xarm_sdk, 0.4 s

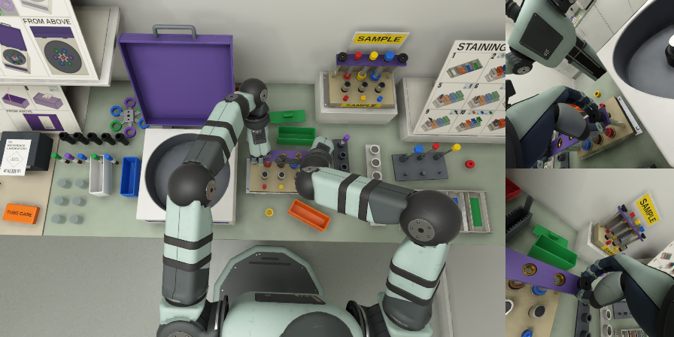R 501 -81 142, -1 0 -100, 90 -43 -1, 20, tips 13 23 104, 20 56 105, 5 56 105, -9 34 53. L 499 86 143, -1 2 -100, 97 25 0, 21, tips 12 -21 105, 20 -55 106, 5 -55 105, -8 -34 54. Base. Camera 228 81 1036, 25 1 -97, 4 -100 0
right.set_servo_cartesian([501.3, -81.4, 142.0, -179.2, 0.2, 64.7])
right.set_gripper_position(211)
right.move_thumb(13.1, 23.5, 103.8)
right.move_index(19.9, 56.4, 105.1)
right.move_middle(5.4, 55.8, 105.0)
right.move_ring(-8.5, 34.2, 52.6)
left.set_servo_cartesian([498.7, 86.0, 142.8, -179.8, -1.0, 104.5])
left.set_gripper_position(225)
left.move_thumb(12.1, -20.9, 104.5)
left.move_index(20.1, -54.6, 105.5)
left.move_middle(5.3, -55.0, 105.0)
left.move_ring(-8.2, -33.7, 54.4)
base.move(0.0, 0.0, 0.0)

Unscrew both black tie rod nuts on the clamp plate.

right.set_servo_cartesian([501.9, -81.0, 142.5, -179.6, -0.8, 113.2])
right.set_gripper_position(56)
right.move_thumb(13.6, 35.8, 100.6)
right.move_index(19.1, 50.6, 103.6)
right.move_middle(5.4, 50.0, 102.9)
right.move_ring(-8.5, 34.2, 50.7)
left.set_servo_cartesian([497.7, 85.0, 143.3, -180.6, -0.6, 153.4])
left.set_gripper_position(67)
left.move_thumb(14.0, -33.4, 101.7)
left.move_index(19.1, -48.3, 103.5)
left.move_middle(5.3, -49.6, 103.1)
left.move_ring(-8.2, -33.7, 50.9)
